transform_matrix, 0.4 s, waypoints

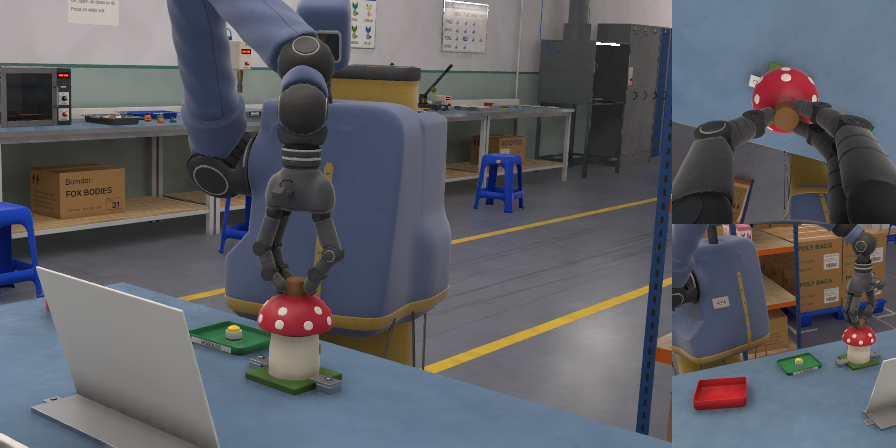R 633 234 961, -1 0 -100, -3 -100 0, 21, tips 0 -22 175, 15 22 177, -15 21 177. Camera 1955 882 1309, -90 -40 -17, -41 91 3
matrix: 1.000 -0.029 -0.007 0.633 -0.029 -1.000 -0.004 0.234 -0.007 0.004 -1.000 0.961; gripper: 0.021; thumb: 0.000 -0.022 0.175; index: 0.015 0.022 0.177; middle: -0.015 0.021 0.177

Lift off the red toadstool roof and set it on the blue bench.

matrix: 0.684 0.729 -0.003 0.632 0.729 -0.684 -0.002 0.234 -0.003 -0.001 -1.000 0.963; gripper: 0.007; thumb: 0.000 0.007 0.161; index: 0.015 -0.002 0.167; middle: -0.015 0.000 0.169
